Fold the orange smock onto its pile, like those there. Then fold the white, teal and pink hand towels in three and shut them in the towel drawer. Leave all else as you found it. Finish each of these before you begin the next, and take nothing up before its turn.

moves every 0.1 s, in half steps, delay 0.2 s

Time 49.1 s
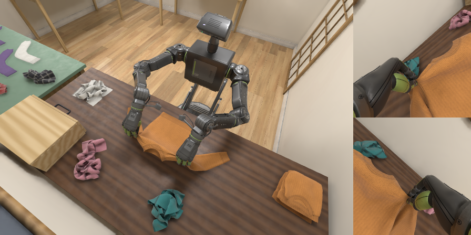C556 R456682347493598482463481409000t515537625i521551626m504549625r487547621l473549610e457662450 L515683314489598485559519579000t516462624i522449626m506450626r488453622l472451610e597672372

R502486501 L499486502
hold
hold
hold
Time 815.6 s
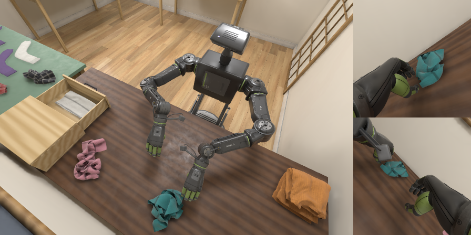C556 R488688328495597476480476405034t515522624i521571625m504571625r487572622l473574609e468676428 L522703282485593466539538584030t515476624i521431626m504431625r487430621l472428609e613658343

L495518497504492498500t500496499i500503499m500501500r500502500
L493518495503492500500t501490498i500505499m500502499
L493518495503492500500t500505501i500498500m500499500
L495520497501494498500t500498500i500502500m500501500
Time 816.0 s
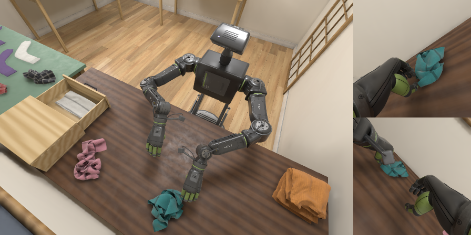C556 R488688328495597476480476405034t515522624i521571625m504571625r487572622l473574609e468676428 L521706281487594467535535587021t515469623i521435625m504432625r487432621l472431609e610660343

L498520496501496498500t500493498i500504499m500503499
L500522497t501488497i500506499m500504499e489506505
L500522500t499506502i500497501m500500501
L500520500
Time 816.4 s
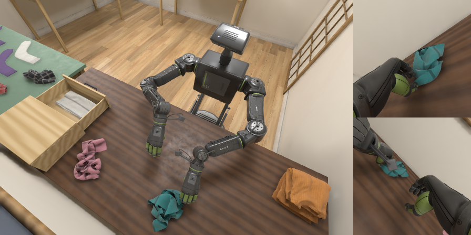C556 R488688328495597476480476405034t515522624i521571625m504571625r487572622l473574609e468676428 L520712279489594468532534589011t516463621i521439624m504435624r487432621l472431609e606663344

L502514501
hold
Li500499500
L502498501
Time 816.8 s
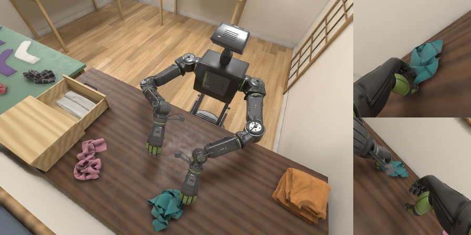C556 R488688328495597476480476405034t515522624i521571625m504571625r487572622l473574609e468676428 L520715279489594468532534589024t515473625i521434625m504433625r487432621l472431609e605664344

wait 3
Lt501497500i500501500m500502500r500501500l500501500
Lt501493500i500505500m500505500r500505500l500505500
Lm500505500
Lt500494500i500505500m500506500r500505500l500505500
Lt500495500i500505500m500506500r500505500l500505500
Lt500495500i500505500m500506500r500505500l500505500
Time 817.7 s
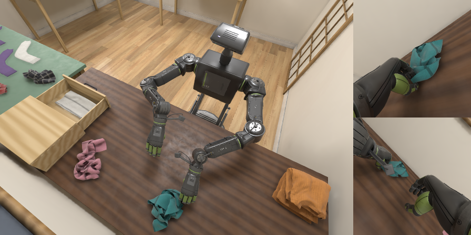C556 R488688328495597476480476405034t515522624i521571625m504571625r487572622l473574609e468676428 L520715279489594468532534589015t515467625i521438625m504438626r487437621l472435609e605664344

Lt500495500i500505500m500506500r500505500l501505500
Lt500494500i500505500m500506500r500505500l501505500
Lt499494500i500505500m500506500r500505500l500505500
Lt500493500i500506500m500506500r500505500l500505500
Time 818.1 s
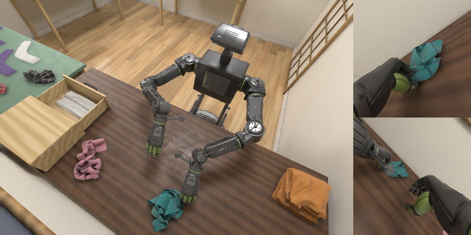C556 R488688328495597476480476405034t515522624i521571625m504571625r487571622l473574609e468676428 L520715279489594468532534589004t516462625i521443625m504444626r487442621l472440609e605664344

Li500506499m500507499r500505500l500505500
Lt500493499i500508499r500505500l500505500
Lt501485495i499511497m500505498r500505500l500505500
Lt503468487i498519493m501508496r500504500
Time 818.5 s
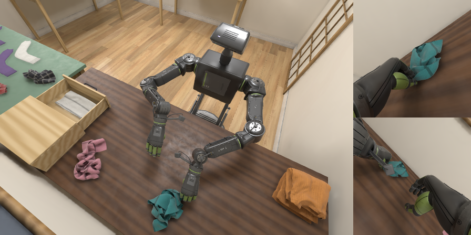C556 R488688328495597476480476405034t515522624i521571625m504571625r487572622l473574609e468676428 L520715279489594468532534589000t515459626i522446627m504452626r487448622l472447609e605664344

Lt506454475i496526487m502511493
Lt506453472i497528486m502511493
Lt508457474
hold
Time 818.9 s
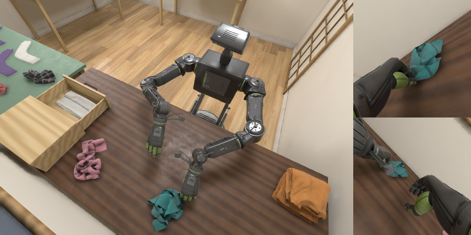C556 R488688328495597476480476405034t515522624i521571625m504571625r487572622l473574609e468676428 L520715279489594468532534589000t514454625i522446627m504454625r487453622l472451609e605664344

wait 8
L506484509
L511472515502502501500
L514466518
L513466519503502500500
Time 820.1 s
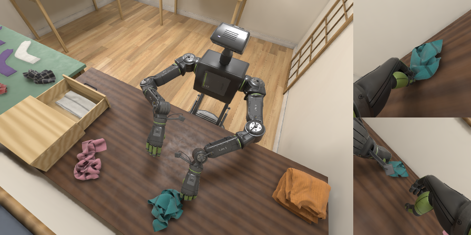C556 R488688328495597476480476405034t515522624i521571625m504571625r487572622l473574609e468676428 L520714280489594468532534588000t514450623i522446627m503455624r487453622l472451609e606664344

L513468519
L512468518501502498500
L513468517501502498500
L512470518503502500500
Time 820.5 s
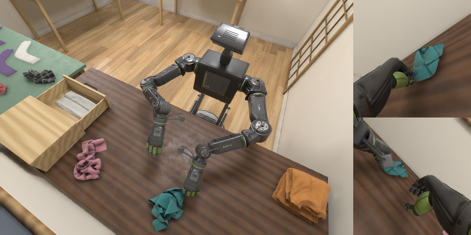C556 R488688328495597476480476405034t515522624i521571625m504571625r487572622l473574609e468676428 L523707284488595470533532589000t514450623i522446627m503455624r487453622l472451609e611660343

L508480513
hold
hold
hold
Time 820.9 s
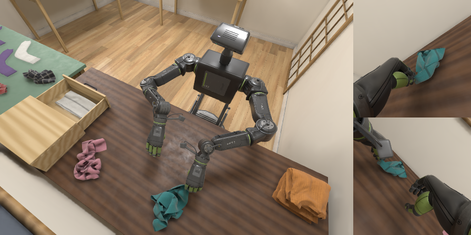C556 R488688328495597476480476405034t515522624i521571625m504571625r487572622l473574609e468676428 L525702287488595471535531588000t514450623i522446627m503455624r487453622l472451609e614657342

hold
hold
R497496515 L505474511500504500500e509482501
R491494530 L509450519500508500500e519470501
R488494538 L511436523500510500500e523466502
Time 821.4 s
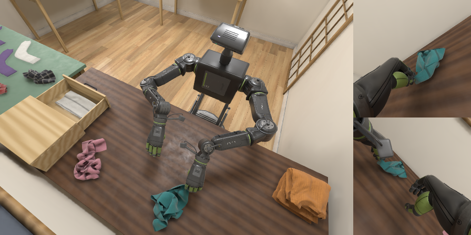C556 R488688328495597476480476405034t515522624i521571625m504571625r487572622l473574609e468676428 L525702287488595471535531588000t514450623i522446627m503455624r487453622l472451609e614657342

R489494536 L510438524500510500500
R490496535 L510440524500510500500
R489496536 L511440523500510500500
R490494535 L509440521500510500500
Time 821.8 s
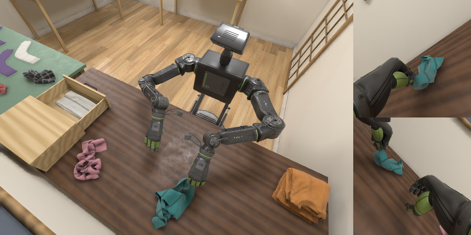C556 R485688335495597476480476405034t515522624i521571625m504571625r487572622l473574609e464677434 L527689292486595472541531586000t514450623i522446627m503455624r487453622l472451609e619650343

R491494533500498500500 L509440521500510500500
R492494531497498500500 L510440524500508500500
R491494530496496502500 L510438524500508500500e514470508
R492494529496496502500 L510438524500510500500e514472508
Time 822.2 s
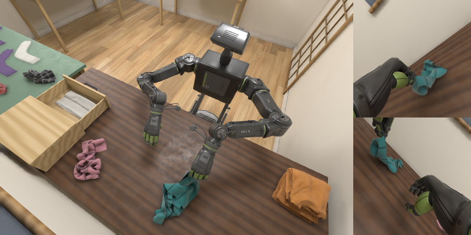C556 R483687342495597476481475405034t515522624i521571625m504571625r487572622l473574609e461677440 L529677296485595473548531582000t514449623i522446627m503455624r487453622l472451609e624645344

R495492528494496501500 L508438523500510500500e511474508
R496494527494496501500 L508438523500510500500t508462476e509476509
R496494527494496501500 L510438524500510500500e509476509
R495494528494496501500 L510440524500508500500e509476509
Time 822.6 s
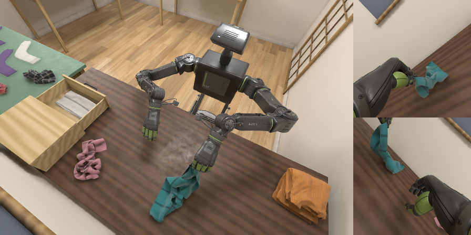C556 R481686348495596472484471406034t515522624i521571625m504571625r487572622l473574609e458678447 L530663301483595474553531579000t513449623i522446627m503455624r487453622l472451609e627639345

R496492527494496501500 L507438525502508501500
R496494527496496499500 L510438524500510500500
R496494527496496499500 L510438524500510500500
R499492526494498501500 L511436525500510500500
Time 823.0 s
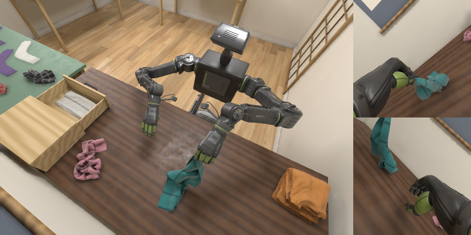C556 R480685354495595468487467406034t515522624i521571625m504571625r487572622l473574609e456679455 L531651306481595476558531575000t513448623i522446627m503455624r487453622l472451609e629633347

R506492526494498501500 L510438527500510500500
R507492525494496501500 L512438528500512500500
R507492525494496501500 L512438528500512500500e502474514
R508494523494496501500 L511436530500512500500
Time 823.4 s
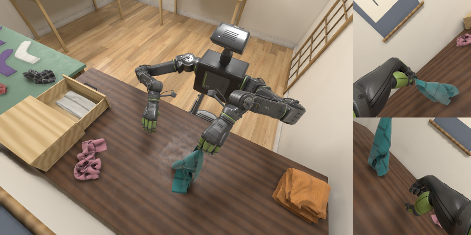C556 R480684359496593463489463408034t515522624i521571625m504571625r487572622l473574609e454679463 L534636312479595477565531569000t513447623i522446627m503455624r487453622l472451609e630628350

R510494524494496501500e495492531 L512438528500510500500
R509492526494496501500 L512440528500512500500
R508492523496496499500 L510442527500512500500
R505496513497498500500 L507462517
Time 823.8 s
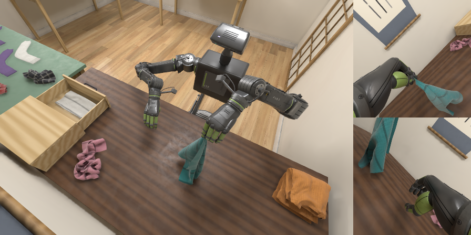C556 R481683364496591459492459409034t515522624i521571625m504571625r487572622l473574609e453678468 L535624318478595479570531564000t513447623i522446627m503455624r487453622l472451609e630624352

hold
R502498501500500500500
L503500500
hold
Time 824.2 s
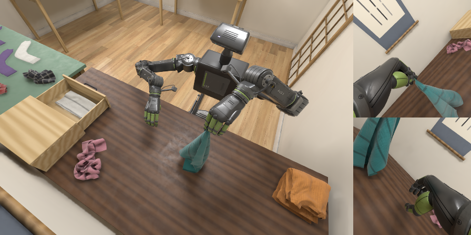C556 R481682366496591458493458410034t515522624i521571625m504571625r487572622l473574609e453678472 L536618320477595480573531562000t513447623i522446627m503455624r487453622l472451609e629621354

hold
R503496502
L506498502
hold
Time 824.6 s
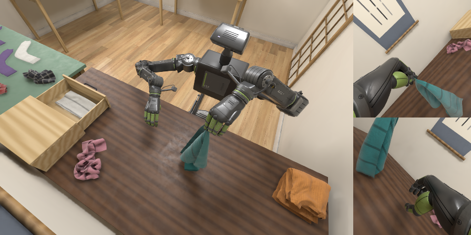C556 R482682366497591458493458410034t515522624i521571625m504571625r487572622l473574609e453678472 L536618321477595480573531562000t513447623i522446627m503455624r487453622l472451609e629621354

hold
L502496501
hold
hold
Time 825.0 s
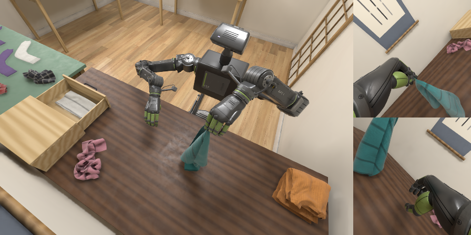C556 R482682366497591458493458410034t515522624i521571625m504571625r487572622l473574609e453677472 L537618321477595480573531562000t513447623i522446627m503455624r487453622l472451609e629621354

hold
hold
B499499500
B497491500
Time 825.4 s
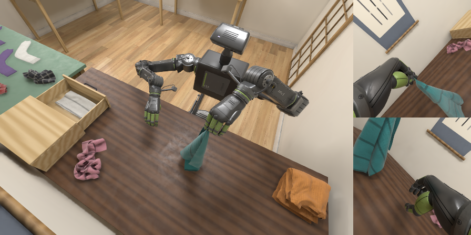C556 R482682366497591458493458410034t515522624i521571625m504571625r487572622l473574609e453677472 L536618321477595480573531562000t513447623i522446627m503455624r487453622l472451609e629621354

B493478500
B489464499
B485454498
L492496511 B482446498
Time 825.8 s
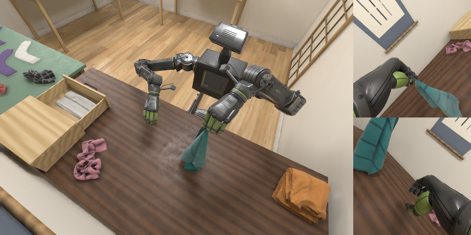C556 R479682370496591458493458409034t515522624i521571625m504571625r487572622l473574609e450677475 L534619324476595481572531562000t513447623i522446627m503455624r487453622l472451609e626621357

B481442499
B481442499
B482445499
B484451499
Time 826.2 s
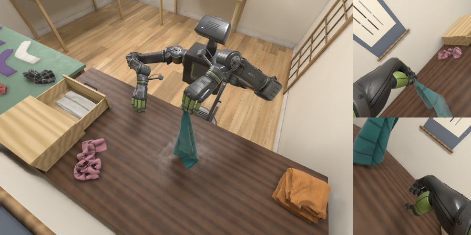C556 R460682390496591458493458410034t515522624i521571625m504571625r487572622l473574609e434677494 L515618344477595480573531561000t513447623i522446627m503455624r487453622l472451609e610621374

B488460499
B491471499
B495484500
hold
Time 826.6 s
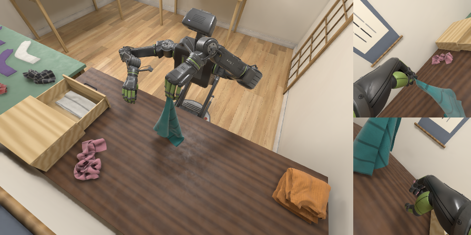C556 R444682407496591458492457410034t515522624i521571625m504571625r487571622l473574609e417678512 L498618361477595480573531561000t513447622i522446627m503455624r487453622l472451609e592621393

hold
hold
hold
hold
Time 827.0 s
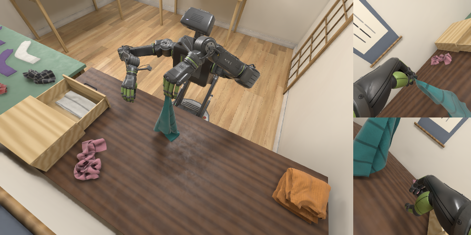C556 R445682407496591458493458410034t515522624i521571625m504571625r487572622l473574609e416678513 L499619360476595481573531561000t513447623i522446627m503455624r487453622l472451609e592621394

hold
hold
hold
hold
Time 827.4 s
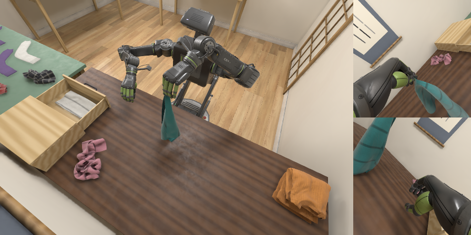C556 R444682408496591458492458410034t515522624i521571625m504571625r487572622l473574609e416677514 L498618362477595480573531561000t513447623i522446627m503455624r487453622l472451609e591621394

hold
hold
hold
hold
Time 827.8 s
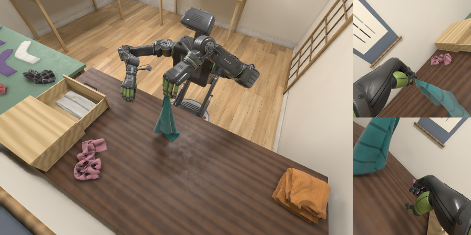C556 R444682407496591458492458410034t515522624i521571625m504571625r487572622l473574609e416677513 L498618361477595480573531561000t513447623i522446627m503455624r487453622l472451609e591621394

hold
hold
hold
hold
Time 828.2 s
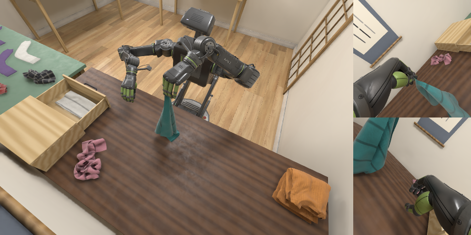C556 R444682407496591458492458410034t515522624i521571625m504571625r487572622l473574609e416677513 L498618361477595480573531561000t513447622i522446627m503455624r487453622l472451609e591621394

hold
hold
hold
hold
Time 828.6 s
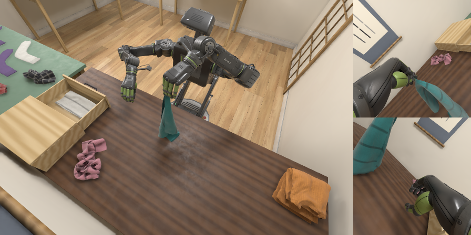C556 R444682407496591458492458410034t515522624i521571625m504571625r487572622l473574609e416677513 L498618361477595480573531561000t513447623i522446627m503455624r487453622l472451609e591621394

hold
hold
hold
hold
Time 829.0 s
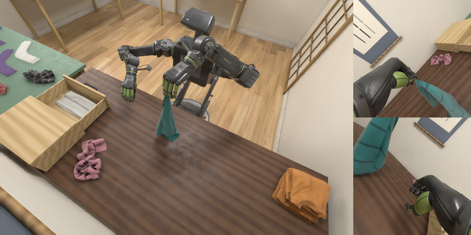C556 R444682407496591458492458410034t515522624i521571625m504571625r487572622l473574609e416677513 L498618361477595480573531561000t513447623i522446627m503455624r487453622l472451609e591621394

hold
hold
hold
hold
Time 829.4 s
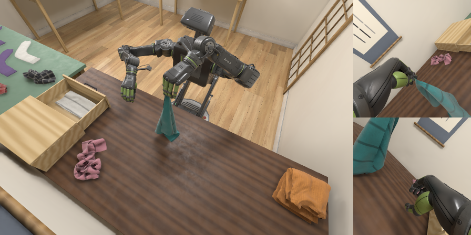C556 R444682407496591458492458410034t515522624i521571625m504571625r487572622l473574609e416677513 L498618361477595480573531561000t513447623i522446627m503455624r487453622l472451609e591621394

hold
hold
hold
hold
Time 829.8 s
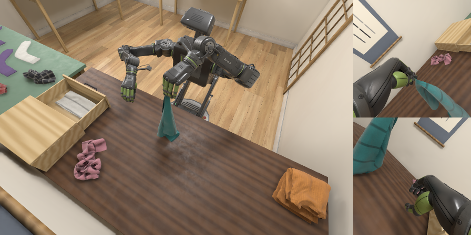C556 R444682407496591458492458410034t515522624i521571625m504571625r487572622l473574609e416677513 L498618361477595480573531561000t513447623i522446627m503455624r487453622l472451609e591621394

hold
hold
hold
hold
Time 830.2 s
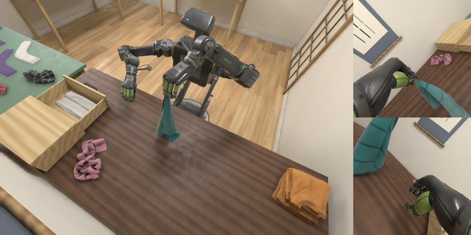C556 R444682407496591458492458410034t515522624i521571625m504571625r487572622l473574609e416677513 L498618361477595480573531561000t513447623i522446627m503455624r487453622l472451609e591621394

hold
hold
hold
hold
